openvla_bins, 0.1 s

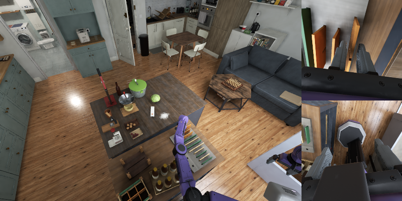R 814 424 802, 3 68 73, 77 45 -45, 94. L 321 324 1360, 3 68 73, -48 -63 61, 24. Base. Camera 1315, -3 -68 -73

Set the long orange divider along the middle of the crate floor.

128 128 128 128 128 128 255 128 128 128 128 128 128 1 128 128 128
